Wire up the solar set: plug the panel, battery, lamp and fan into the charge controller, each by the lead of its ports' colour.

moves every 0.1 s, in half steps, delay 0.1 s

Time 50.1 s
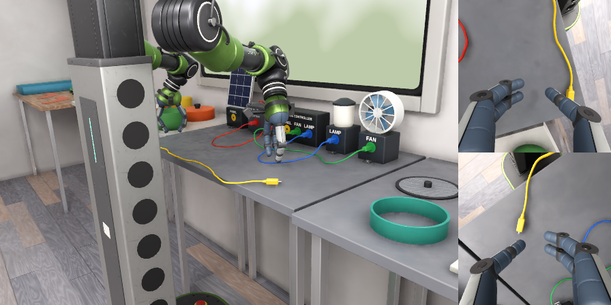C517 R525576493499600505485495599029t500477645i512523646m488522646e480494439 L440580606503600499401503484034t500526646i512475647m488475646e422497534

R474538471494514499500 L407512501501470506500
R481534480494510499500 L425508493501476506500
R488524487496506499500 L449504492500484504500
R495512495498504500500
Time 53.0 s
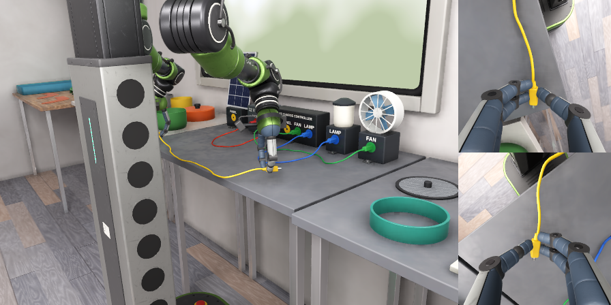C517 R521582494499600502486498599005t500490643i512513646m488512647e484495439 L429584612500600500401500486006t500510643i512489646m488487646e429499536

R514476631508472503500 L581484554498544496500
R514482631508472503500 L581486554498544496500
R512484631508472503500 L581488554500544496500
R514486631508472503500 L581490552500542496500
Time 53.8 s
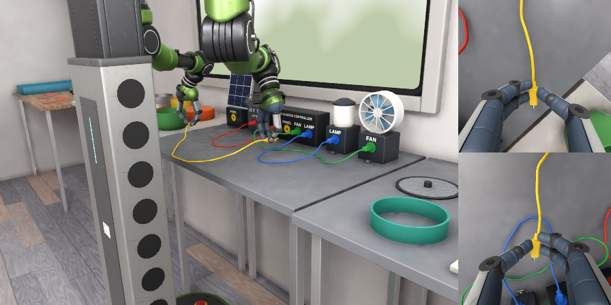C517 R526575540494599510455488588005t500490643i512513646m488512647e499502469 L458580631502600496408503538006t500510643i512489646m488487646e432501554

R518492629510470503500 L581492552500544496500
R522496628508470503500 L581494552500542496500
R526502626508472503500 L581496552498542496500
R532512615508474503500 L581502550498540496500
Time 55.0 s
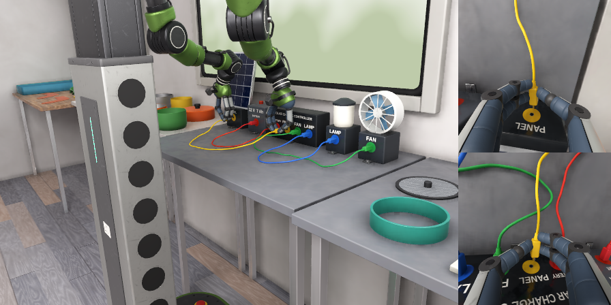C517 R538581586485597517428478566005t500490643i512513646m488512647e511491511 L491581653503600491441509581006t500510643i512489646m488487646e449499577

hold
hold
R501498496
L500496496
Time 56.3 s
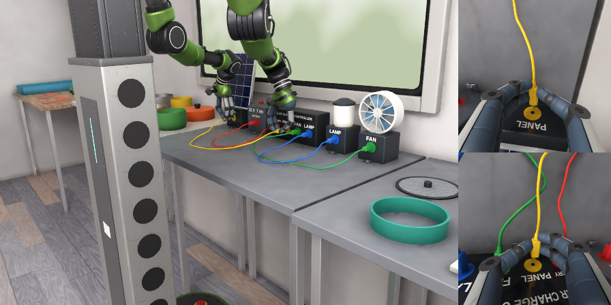C517 R540581587486597517429478567005t500490643i512513646m488512647e512491512 L491581653504600492445509583006t500510643i512489646m488487646e448499577

R519496510 L509498507504510498500
R520496512 L513498506
R524494517 L517496510
R531494522 L522496511
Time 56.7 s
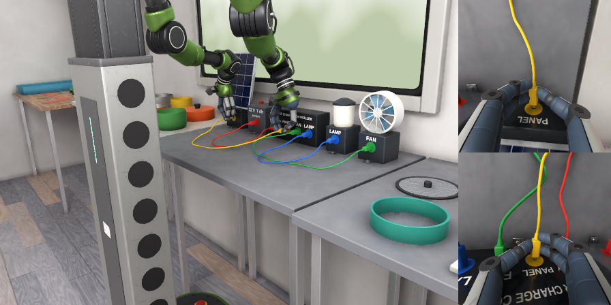C517 R542581588485598517430478567005t500490643i512513646m488512647e514489515 L493581655505600494450508586006t500510643i512489646m488487646e448499577

R529496519 L526496517500500498500
R527494519 L533496522
hold
L527494519
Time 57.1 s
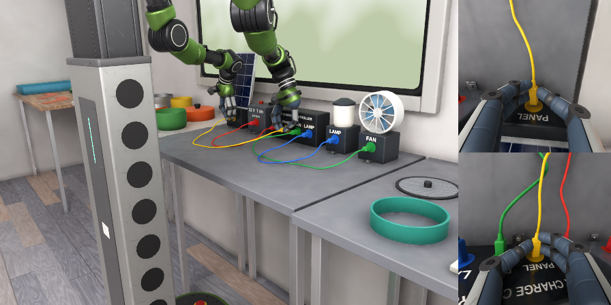C517 R544581589485598516429478567005t500491643i512514646m488513647e516486519 L495581656505600493450509586006t500510643i512488646m488487646e451498580

hold
hold
R509498505 L509496505i500524488
R500498498t500518490i500483492m500481491 L500498498t500481490i500517492m500516492
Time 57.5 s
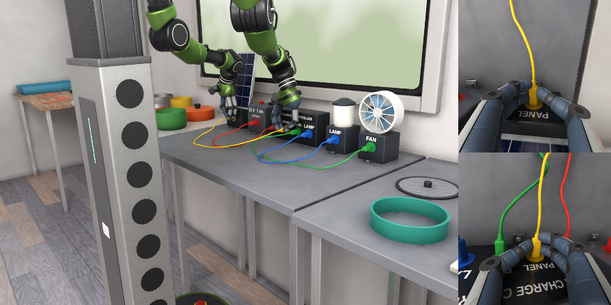C517 R544581589485598516429478567005t500491643i512514646m488513647e516486519 L495581656505600492450509586006t500510643i512488646m488487646e452497581

R498498496t500503499i500495498m500495497 L498498498t500496498i500504498m500504498
R500496496t500491502i500504500m500504499 L500496498t500508502i500494500m500495500
R497488494t500489503i500505501m500505500 L498486496t500509502i500493500m500495500
R493474491t500489503m500504500 L493472493t500510502i500493501m500495500
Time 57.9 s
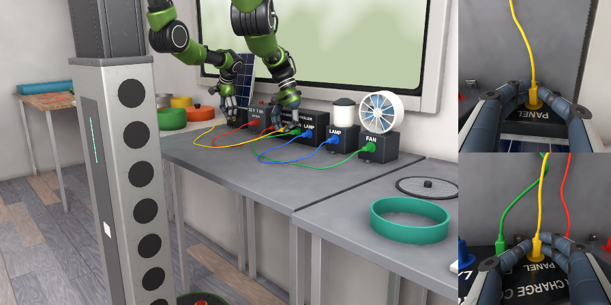C517 R544581589485597517430478567013t500487644i512516646m488516647e515488516 L495581656506600493450509586012t500514644i512486646m488485646e450498579

R482456484t500495501i500503501 L478456485t500505501i500495501
R470444469t500496500i500504500m500504500 L463444478t500505500i500495500m500495500
R457440449t500493500i500507500m500507500 L440442473t500506500i500493500m500493500
R449446430t500494500 L422446469
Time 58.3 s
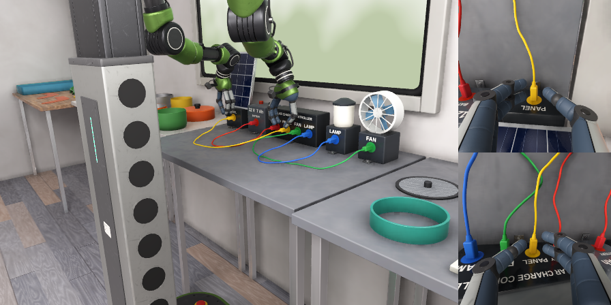C517 R541574586486597517430478568026t500478646i512521647m488521647e512492510 L491573654506600494450509586027t500523646i512478647m488479646e446500575

R450458422 L412456473
R456468421 L417466480i500499500
R468478434 L432478486
R475486449 L449484492
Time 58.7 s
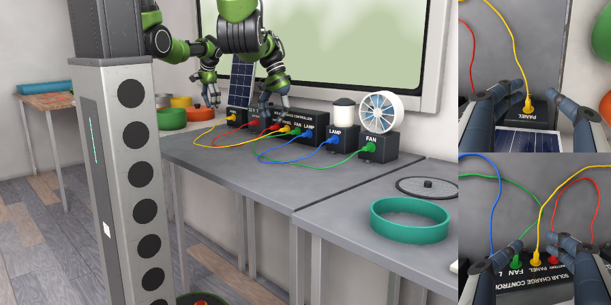C517 R532566573486597518430478568036t500473646i512526647m488526647e506498494 L476566650506600494450509586036t500527646i512474647m488474646e438501565

R486492469 L469492494
hold
L496498497
hold
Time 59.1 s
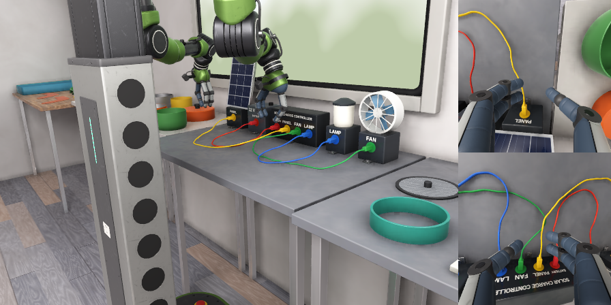C517 R530565568486597517430478567036t500473646i512526647m488526647e504500487 L471565649506600493450509586036t500527646i512474647m488474646e436502561

hold
hold
L500498498
hold
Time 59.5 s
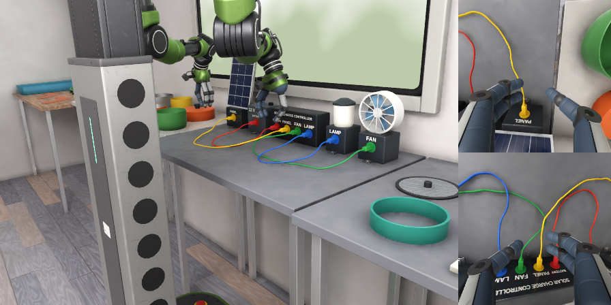C517 R530565568486597517430478568036t500473646i512526647m488526647e504500487 L471565649506600493450509586036t500527646i512474647m488474646e436502561

hold
hold
hold
hold
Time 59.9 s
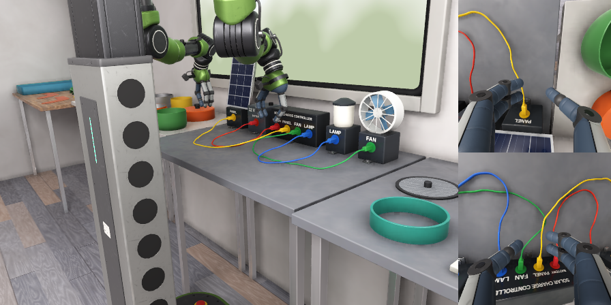C517 R530565568486597517430478568036t500473646i512526647m488526647e504500487 L471565649506600493450509586036t500527646i512474647m488474646e436502561

done
